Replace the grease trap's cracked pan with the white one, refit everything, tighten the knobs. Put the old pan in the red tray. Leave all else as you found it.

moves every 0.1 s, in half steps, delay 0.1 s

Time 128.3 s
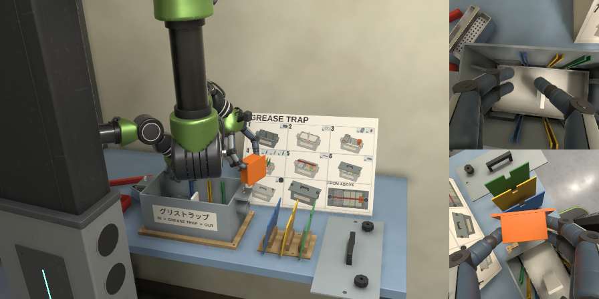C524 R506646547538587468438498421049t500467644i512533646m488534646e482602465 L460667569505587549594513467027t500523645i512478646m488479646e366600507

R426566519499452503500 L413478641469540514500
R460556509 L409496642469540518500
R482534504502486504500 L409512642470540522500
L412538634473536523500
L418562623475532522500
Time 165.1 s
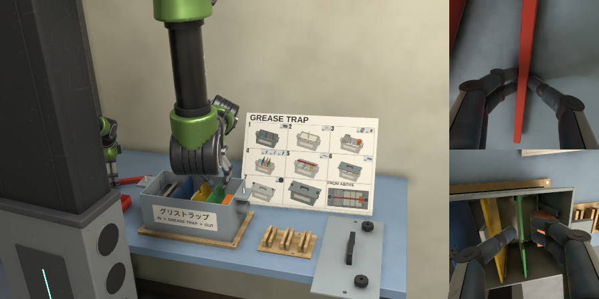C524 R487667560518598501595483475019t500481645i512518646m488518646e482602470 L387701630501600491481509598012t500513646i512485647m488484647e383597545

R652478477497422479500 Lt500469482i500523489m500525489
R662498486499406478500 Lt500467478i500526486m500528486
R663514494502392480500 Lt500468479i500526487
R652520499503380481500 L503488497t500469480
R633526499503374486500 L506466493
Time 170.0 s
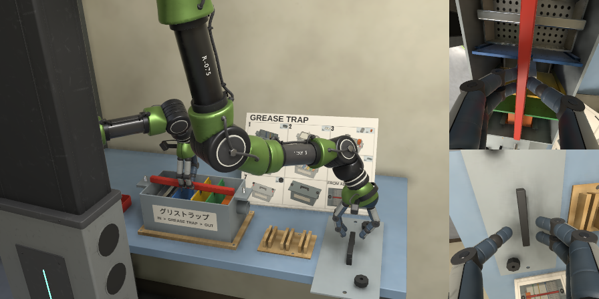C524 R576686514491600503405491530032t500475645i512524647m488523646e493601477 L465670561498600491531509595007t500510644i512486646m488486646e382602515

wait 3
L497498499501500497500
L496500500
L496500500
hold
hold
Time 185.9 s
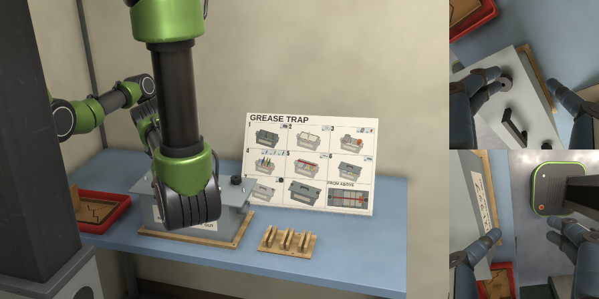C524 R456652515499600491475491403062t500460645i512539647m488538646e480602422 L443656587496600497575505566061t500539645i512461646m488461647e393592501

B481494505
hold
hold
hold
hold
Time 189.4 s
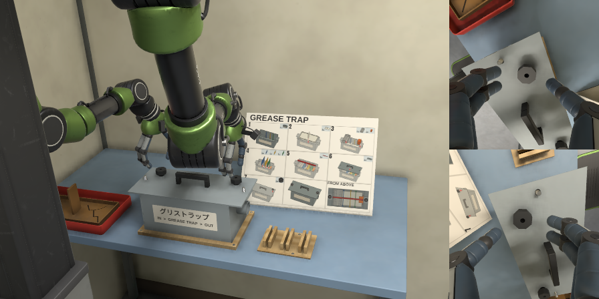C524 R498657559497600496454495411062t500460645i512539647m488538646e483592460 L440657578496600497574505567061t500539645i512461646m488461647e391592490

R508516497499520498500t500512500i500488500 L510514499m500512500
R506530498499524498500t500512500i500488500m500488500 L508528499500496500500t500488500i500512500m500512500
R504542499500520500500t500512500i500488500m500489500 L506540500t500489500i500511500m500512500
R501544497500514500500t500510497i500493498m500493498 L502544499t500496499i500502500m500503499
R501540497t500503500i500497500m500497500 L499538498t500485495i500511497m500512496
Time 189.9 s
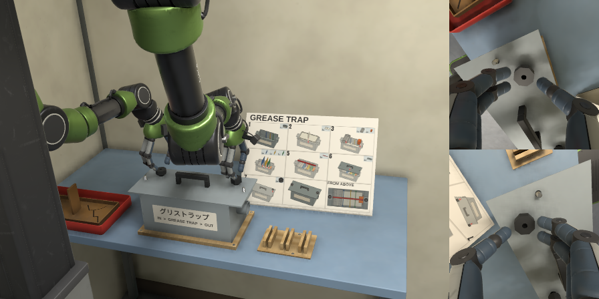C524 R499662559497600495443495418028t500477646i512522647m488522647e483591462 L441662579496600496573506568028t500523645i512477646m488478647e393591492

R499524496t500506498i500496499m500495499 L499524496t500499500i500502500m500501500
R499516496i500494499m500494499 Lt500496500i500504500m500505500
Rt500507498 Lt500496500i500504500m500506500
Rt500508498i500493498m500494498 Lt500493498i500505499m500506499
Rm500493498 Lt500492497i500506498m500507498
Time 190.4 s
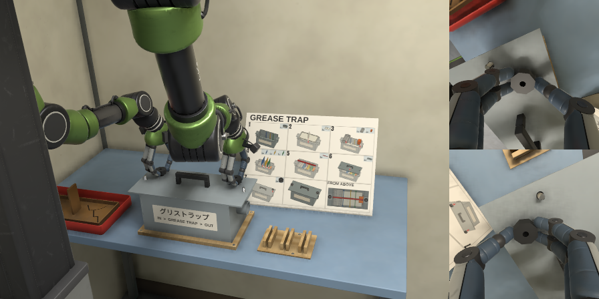C524 R499666559497600496442495419024t500480645i512521646m488520646e482590463 L441666579496600496573505569025t500521645i512478646m488479647e393591492

Rt500509497i500492498 Lt500492497i500507498m500508498
Rt500510497m500492498 Lt500491497i500508498
Ri500491498m500491498 Lt500490497m500509497
Rt500511496
Rt500512496i500490497m500490497 L497500499t500489497i500509498m500510497
R501494497t500513496i500489497m500489497 L499492498t500488496i500510497m500511497
R501484496500498500500 L497484497500498500500
R507476483500490500500t500514495i500488496m500488496 L484474490500492500500t500486495i500511496m500512496
R514470466500480500500t500515495i500487496m500487496 L467470482500484500500i500512496
R521476449500470500500t500516494i500486496 L451476472500476500500t500485494m500513495
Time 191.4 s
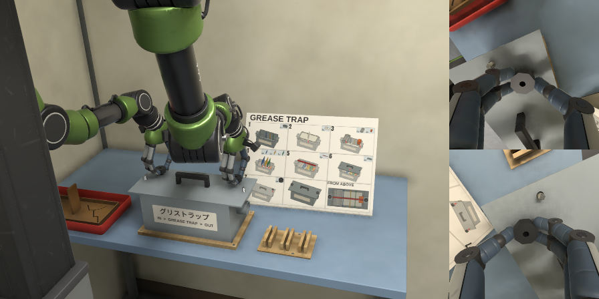C524 R500664558497600495444495417023t500480645i512521646m488520647e483592460 L440664578496600496571506570024t500520644i512479646m488480646e391593490

R524484444500466500500t500517493i500486495m500486495 L443486468500472500500t500484494i500513496m500514495
R521494449500468500500i500485495m500485495 L449496473500476500500
R517500463500476500500 L462500481500480500500
R511504477500486500500i500486495 L478502490
R505502490t500516494m500486495 L490502495
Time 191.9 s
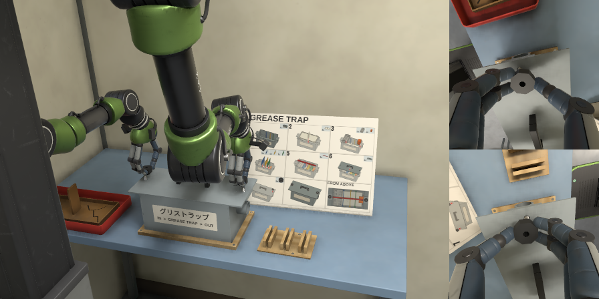C524 R504662549498600495462495408023t500481645i512521646m488520647e484596450 L430661573497600496559505581023t500520644i512479646m488480646e386596482

hold
hold
hold
R499498496 L499498496
R501500496 L497498497
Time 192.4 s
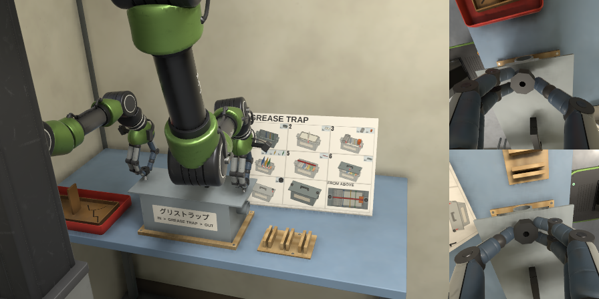C524 R505662548499600495463495407023t500481645i512521646m488520647e484596449 L430662573497600495557506582023t500520644i512479646m488480646e386596482

R501504496 L497502497
R501510497500506500500 L497508499500506500500
R501512496500542500500 L499512496500542500500
R499512496500584500500 L501514496500584500500
R501510496500618500500 L501510496500620500500
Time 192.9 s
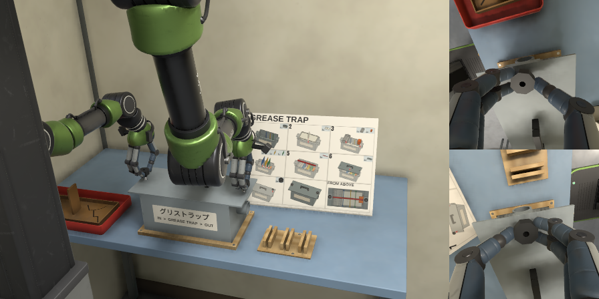C524 R505663548498600495458494409023t500480645i512521646m488520646e484596450 L429663573496600496562506578023t500520644i512479646m488480646e386596482

R501510496500638500500 L501508496500638500500t500482493i500515495m500515495
R501508496499646498500t500517493i500485495m500485495 L499506498499646498500t500479491i500516494m500517494
R501504496499650496500 L499500498499648498500t500476490i500517494m500518493
R500498494499650496500t500519493i500485495 L497498497499650498500
R500498494499650496500 L497498499499650498500t500477490
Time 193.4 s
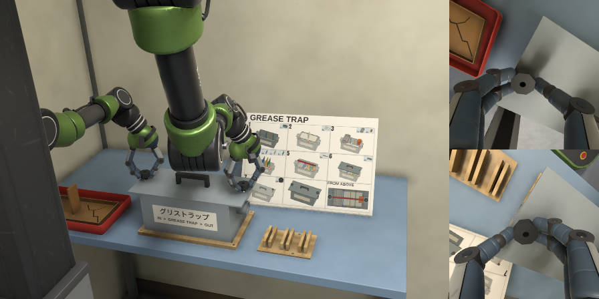C524 R505665547494600500401494489023t500480644i512520646m488520646e482591463 L430665572493600501599507487022t500520644i512480646m488481646e388591495

R500500494497650499500t500519492m500484494 L497498499497650499500
R498500494497650499500 L496498499497650499500
R499498496497650499500 L496498499498650501500
R499498496497648499500i500484494 L496498499498650501500
R499498496498648501500t500520492m500483494 L496498499499650503500
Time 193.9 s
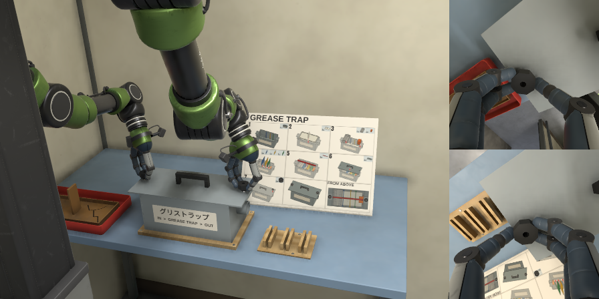C524 R505665547497600505443494582022t500480644i512520646m488520646e486580478 L430665572498600506537507407022t500520644i512480646m488481646e395581509

R499498496498648501500 L496498501499650503500
R497498499498648501500 L496498501499650503500
R497498499498650501500 L496498501499650504500
R500498500500650500500 L496498501499650504500
R500498500501650502500 L496498501501650504500
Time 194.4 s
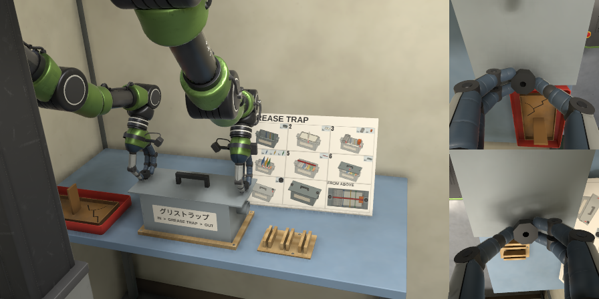C524 R504665547503600505543495590022t500480644i512520646m488520646e493577481 L429665572504600504437506422022t500520644i512480646m488481646e402577510

R500498500503650501500 L498498501501650504500
R500500500503650501500 L498498501501650504500
R500500500503650501500 L498498501503650503500
R503498501503650501500 L498498501503650501500
R503498501503650501500 L498498501503650501500
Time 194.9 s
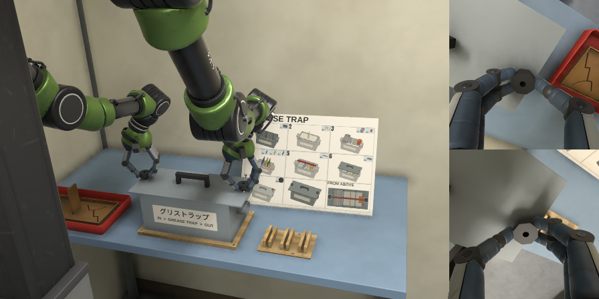C524 R504665547506600500598494518022t500480644i512520646m488520646e494585470 L429665572506600499400506506022t500520644i512480646m488481646e401585500

R504500499502650499500 L500498500503650501500
R504500499502652499500 L500498500503650501500
R504500499504650499500 L500498500504650501500
R504498499504648499500 L499498498504646501500
R503498497503642497500 L499498498504642499500
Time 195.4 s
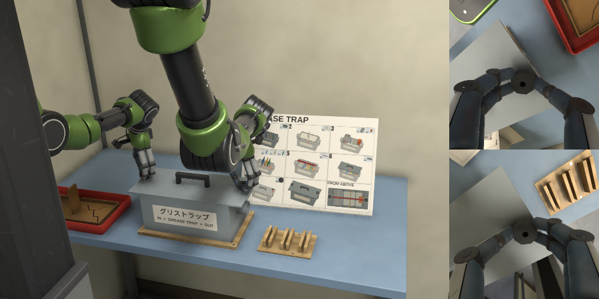C524 R504665548503600494563493423022t500480645i512519646m488519646e489594455 L429665573502600493457507590022t500520644i512480646m488481646e393594486

R504498499505612496500 L500498500504610499500
R504498499505568496500 L500496500504568499500
hold
hold
hold
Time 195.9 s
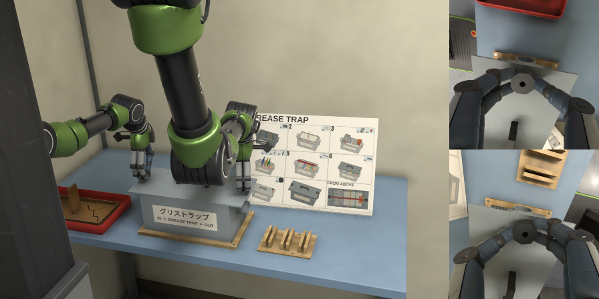C524 R504665548499600494498494400022t500479645i512519646m488519646e485596449 L430665573498600495526505596022t500520644i512480646m488481646e388596482

hold
R501498497501496497500t500515495i500489497m500489496 L497498499501496497500t500484495i500512496m500513496
R501498497501494497500t500504499i500497499m500497499 L497498499500494500500t500495499i500504499m500504499
Rt500499500i500501500m500501500 L497498497500494500500t500501500i500499500m500499500
R501498497501490497500t500498500i500502500m500502500 L497498499500488500500t500502500i500498500m500498500
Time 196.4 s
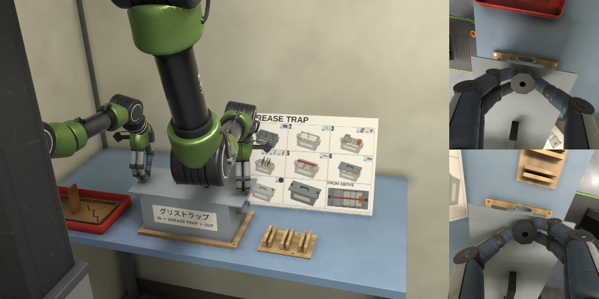C524 R504665548499600494499494400024t500478645i512520646m488520646e485596449 L430665573498600495525505597024t500521645i512479646m488480646e387596481

R501498497499456498500t500497500i500503500m500503500 L495500497500456500500t500503500i500497500m500497500
R499498498499416498500t500496500i500505500m500505500 L497500497499416498500t500504500i500496500m500495500
R499498498500382500500t500492500i500508500m500510500 L497498497500382500500t500509500i500492500m500491500
R497498499501364502500t500491500m500508500 L497498499500364500500t500510500
R498496501503354503500i500505500 L498498501503356501500t500506500m500495500
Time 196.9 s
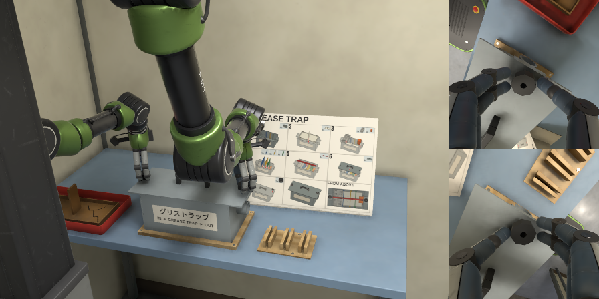C524 R504665547504600494553493415042t500469645i512528646m488529646e488595453 L429665572502600494468506595042t500530645i512472646m488471647e391595484

R498496501501352504500t500499500 L498496501503352501500t500502500m500499500
R498496501501350504500 L497496499501350502500
R497496499501352502500 L497496497501350502500
R497496497501352502500 L497496497499350503500
R497496497498352501500 L496496495498352501500
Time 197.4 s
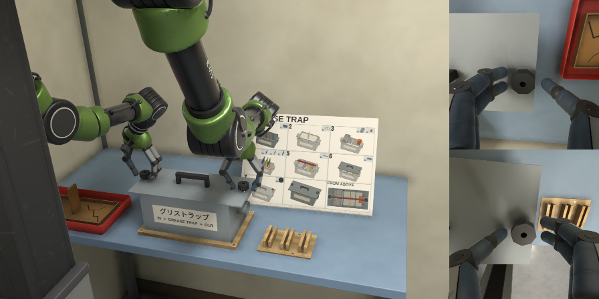C524 R505665547506600500600494494045t500468645i512530646m488531646e493589464 L429665573506600499405506529046t500532645i512470646m488470647e398589494

R499496496498350501500 L498496494498352501500
R498496494498350501500 L498496494498352501500
R500494494498352501500 L498496494497350499500
R500494494497352499500 L498496494497350499500
R501494496497352499500 L497496492497352499500
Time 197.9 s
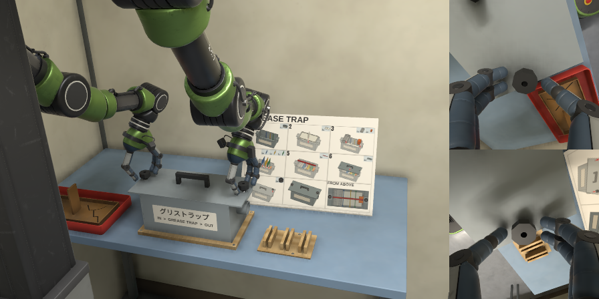C524 R505665547503600506554494584045t500468645i512530646m488531646e494578479 L429665573504600505428507431046t500532645i512470646m488470647e402579508

R498496494497350497500 L500496494497352497500
R501496496499350496500 L500496494497352497500
R501498496499350496500 L501498496497350497500
R501496497499352498500 L501498496499350496500
R503496497499352498500 L501496497499350496500
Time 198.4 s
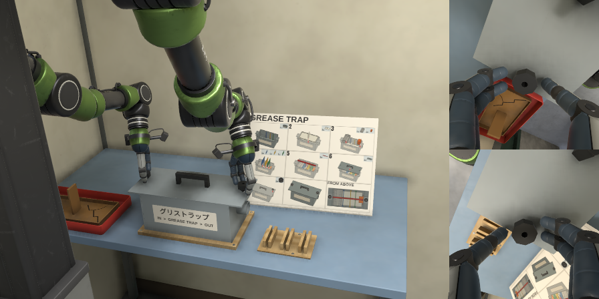C524 R505665547496600505445494583045t500468645i512530646m488531646e486581477 L429665572497600506534506406046t500532645i512470646m488470647e395581508

R501498497499352498500 L503496497499352496500
R503498497501350497500 L501496497501352496500
R502498499501350497500 L501498497501352497500
R502498499503350497500 L501498497501350497500
R500498500503352497500 L502498499501350497500
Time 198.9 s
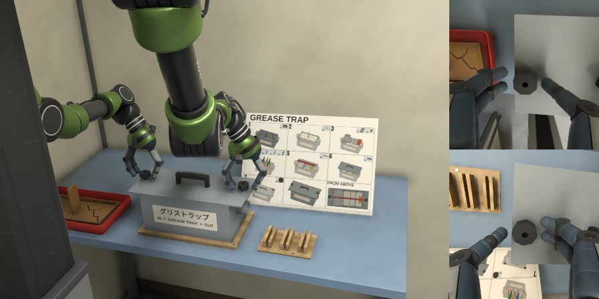C524 R505665547493600498401493493045t500468645i512530646m488531646e482591462 L429665572493600500598507484046t500532645i512470646m488470647e388591494

R500498500504356499500 L502498499503356497500
R503498501504394499500 L503498501503394497500
R503498501504440499500
L502498499504476499500
hold
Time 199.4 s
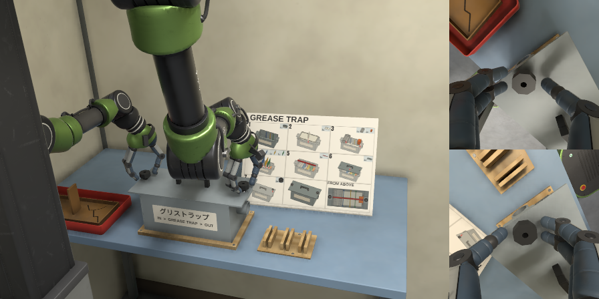C524 R505665547496600496427494432045t500468645i512530646m488531646e483595453 L430665572496600497587505549046t500532645i512470646m488470647e386595486

hold
hold
L499498498
Rt500507500i500493500m500493500 L499498498500502500500t500493500i500507500m500508500
R499498498502504499500t500511500i500489500m500488500 L499498498500506500500t500489500i500511500m500512500
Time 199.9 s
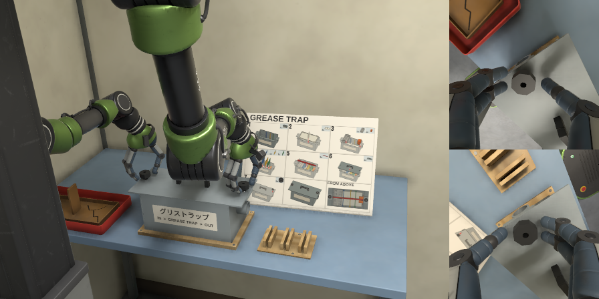C524 R505665547496600496427495432045t500468645i512530646m488530646e483595453 L430665573496600498586505550045t500532645i512470646m488470647e386595485

Rt500508500i500493500m500492500 Lt500489500i500511500
R499498498500504500500t500507498i500495499m500494499 Lt500494499i500505499m500505499
Rt500517493i500487496m500486495 L499498498500502500500t500484494i500512496m500513495
Rt500523490i500483494m500482493 Lt500479491i500515494m500518493
Rt500521491 Lm500516494
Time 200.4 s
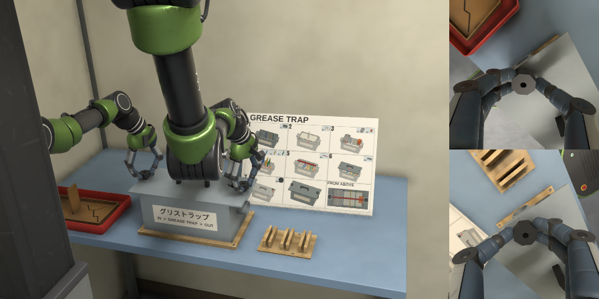C524 R505665548496600496426495433023t500480644i512519645m488521646e483595453 L430665573495600497588505548023t500521644i512481645m488480646e386595485

R499496498t500521491i500483494m500481493 Lt500480492i500515495m500518494
R499496498502520499500 L499496498500520500500t500480492
R499496496500562500500 L499498496500562500500
R499496496500602500500m500482494 L499498496500602500500
R499496496500630500500 L499498496500630500500t500479491i500515494m500518493
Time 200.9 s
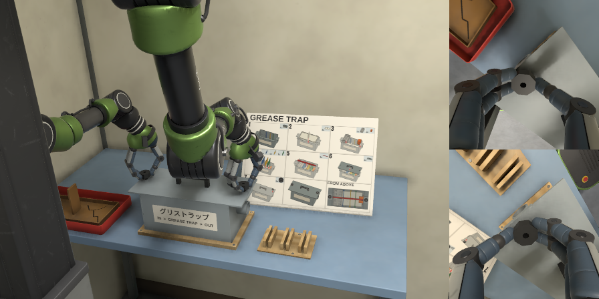C524 R505665547495600497411494455023t500480644i512519645m488521646e482594456 L430665572494600499597506523023t500521644i512482645m488480646e386594489

R499496496499642498500t500524489i500482493m500480492 L499498496500644500500t500476489i500517493m500520492
R499496496499648498500t500526488i500479492m500477491 L497498497499648498500t500474488i500519493m500522491
R499496496499650498500t500529486i500477491m500475490 L497498497497650499500t500473487i500520492m500523490
R499496496499650498500 L497498497497650499500
R499496498497650499500t500528486i500478491m500476490 L497498497498650501500
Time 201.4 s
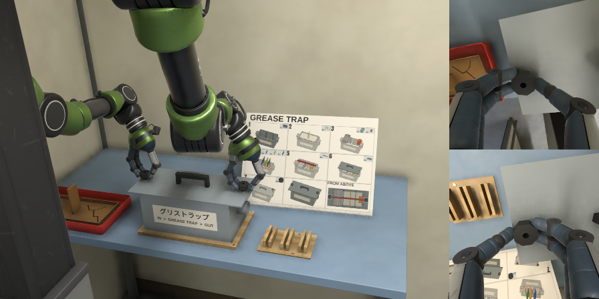C524 R505665547495600504416494554022t500480644i512519645m488520646e484586471 L430665572496600505569506428022t500521644i512482645m488481646e391585503

R499496498497648499500t500527487 L495496497498648501500
R499496498498648501500 L495496497499648503500
R499496498498648501500i500479491m500477490 L495498497499648503500
R499496498499650503500 L495498497499650503500
R499496498499650503500 L494496500499650503500
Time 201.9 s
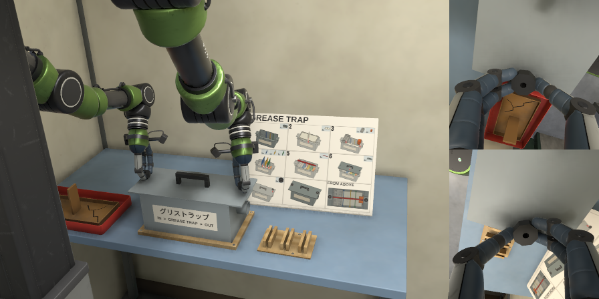C524 R504665547501600506504494600022t500480644i512519645m488520646e490576482 L429665572503600506472507404022t500521644i512482645m488481646e400577512

R499496498499650503500t500526488m500478491 L494496500499650504500
R499496498499650503500 L494496500501650504500
R499496498501650502500 L494496500501650504500
R499496498501650502500 L496498499503650503500
R499496498501650502500 L496498501503648503500
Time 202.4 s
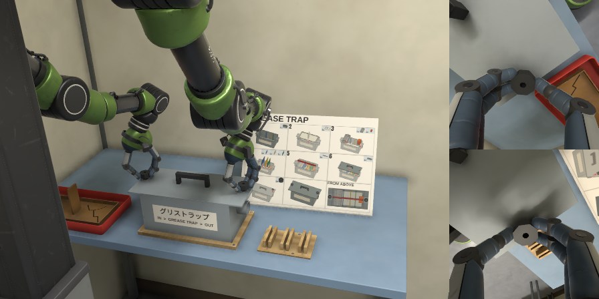C524 R504665548506600502589494545022t500480644i512519645m488520646e494582474 L429665572507600501403507478022t500520644i512482645m488481646e402582503

R501496497501650502500 L496496501503648503500
R501496497503650501500 L498496501503648503500
R501496497503650501500 L497496499503648503500
R501496497504652501500 L497496499503650501500
R501496497504652501500 L497496499503650501500
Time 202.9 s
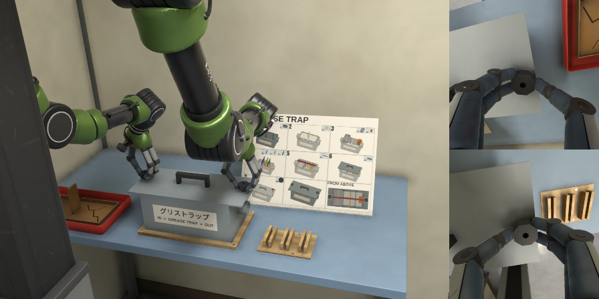C524 R504666548505600495583493445022t500480644i512518645m488520646e491592459 L429665573504600495433506574022t500520644i512482645m488481646e395592489

R501496497504648501500 L497496499503646501500
R501496497504644499500 L499496496502642499500
R501496497504626499500 L499496496504626499500
R499496498504586499500 L499496498504584499500
L497496499504544499500
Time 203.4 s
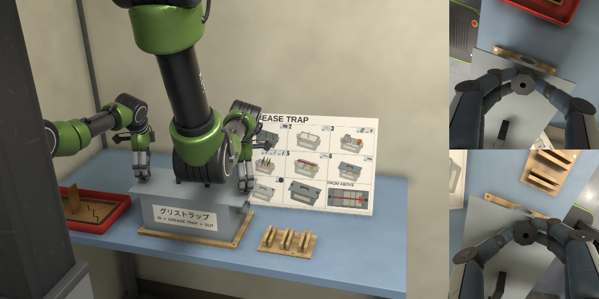C524 R505666548500600494504494400022t500480644i512518645m488520646e486596450 L430665573498600494520506598022t500520644i512482645m488481646e388596482

Rt500526488
hold
hold
R499496496502498499500t500523490i500482493m500480493 L497496499499496498500t500476490i500518493m500521492
R499496496502494499500t500511496i500491497m500491497 L499496498499494498500t500489496i500508497m500510497
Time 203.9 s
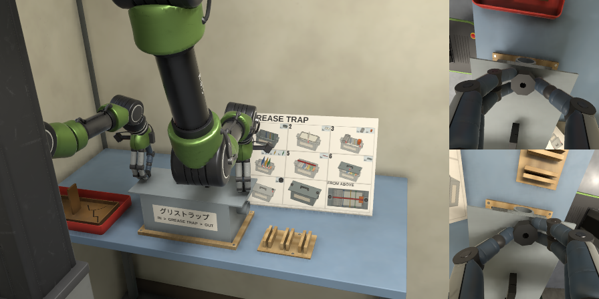C524 R505666548500600495498495400022t500480644i512518645m488520646e485596449 L430665573498600495526505596022t500520644i512482645m488480646e387596481

Rt500499500i500501500m500501500 L499496498499494498500t500501500i500499500m500499500
R499494496500490500500t500498500i500502500m500502500 L497496499499488498500t500502500i500498500m500499500
R497494497500456500500t500498500i500503500m500503500 L497496499499456498500t500503500i500498500m500498500
R497496497500416500500t500498500i500504500m500504500 L497496497499416498500t500503500i500497500m500497500
R497498499500382500500t500493500i500508500m500507500 L499496496500382500500t500508500i500491500m500492499
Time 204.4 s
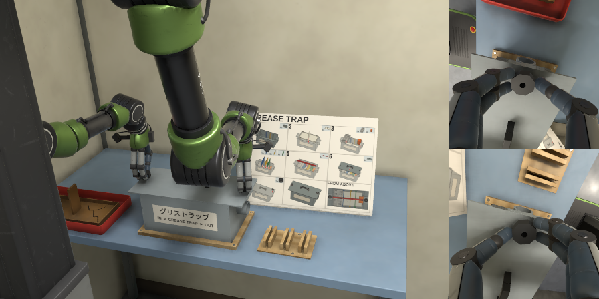C524 R504665547501600494519494402030t500476644i512522646m488523646e486596450 L429665573500600494505506600030t500524644i512479646m488477646e388596482

R497498499500364500500t500491501i500508501 L499498498500362500500t500509501i500491501m500493500
R498498501501356502500t500491501m500505500 L499498498501354502500t500507501
R498496501501352502500t500497501 L497498499501352502500t500502501
R497496499501352502500i500502500 L497498499501352502500
R497496497501350502500t500502500 L497498497501352502500
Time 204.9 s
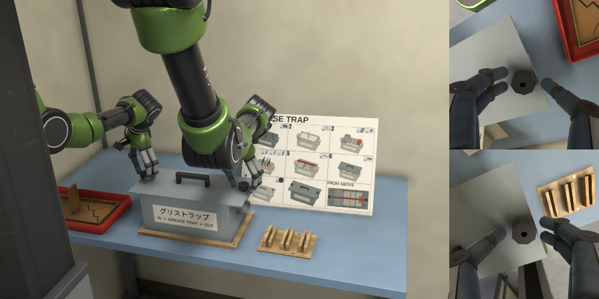C524 R504665547506600498593493463045t500467645i512529646m488530646e492591461 L429665573505600497419506558045t500532645i512470647m488470646e396591491

R497496497499352503500i500501500 L497496497501350502500
R498496494499352503500 L496496495498350501500
R498496494498352501500 L496496495498350501500
R498496494498352501500 L497496492496352501500
R498496494498352501500 L497496492496352499500
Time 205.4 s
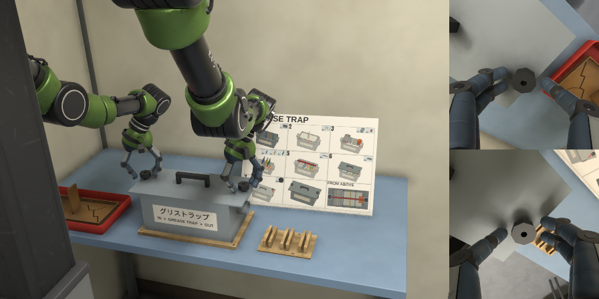C524 R505665547504600505578494563045t500468645i512530646m488530646e494580476 L429665573505600504410506457044t500532645i512470647m488470646e402580506

R500496494497352499500 L498496494497352499500
R500496494497350499500 L498496494497352499500
R501496496497350499500 L500496494497352499500
R501494496499350496500 L500496494497350497500
R501496497499352496500 L502498493499350496500
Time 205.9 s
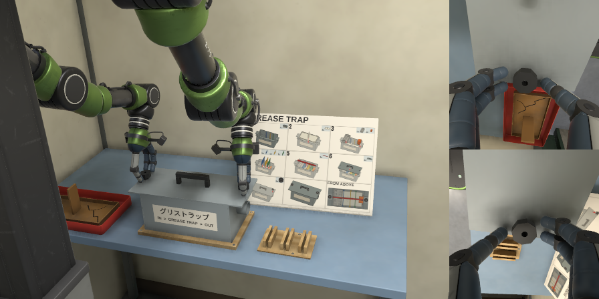C524 R505665547498600506484494598045t500468645i512530646m488530646e489577481 L429665573499600506492506401044t500532645i512470647m488470646e399577512

R501496497501352496500 L501498496499350496500
R503496497499350498500 L501496496499352496500
R501498497501350497500 L503496497499352496500
R503498497501350497500 L503498497501350497500
R501498497501352497500 L503498497501350497500
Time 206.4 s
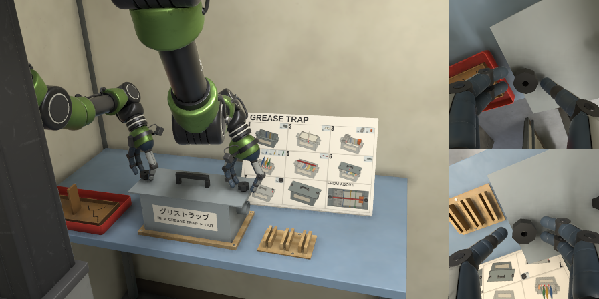C524 R505665547493600502406493534045t500468645i512530646m488530646e483587468 L429665573494600503583507444044t500532645i512470647m488470646e390587501

R502498499501352497500 L501498497501350497500
R500500500503350497500 L502498499503352497500
R500500500504356499500 L502500499503356497500
R503500501506394498500 L502500499503394497500
R503498501506440498500 L502498499503440497500
